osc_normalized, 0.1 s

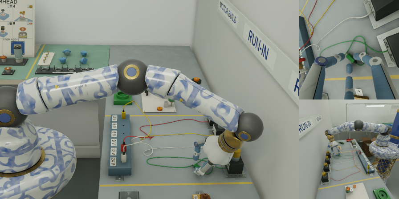R 591 -112 29, -19 52 -83, 28 -78 -55, 26, tips 0 -21 147, 18 11 147, -18 11 147. Base. Camera 137 -888 734, 30 82 -48, 95 -32 4

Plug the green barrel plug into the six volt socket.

[0.000, 0.001, -0.016, 0.002, 0.001, -0.016, 0.74, 0.000, 0.013, -0.012, -0.019, -0.012, -0.012, 0.012, -0.012, -0.012, 0.000, 0.000, 0.000]
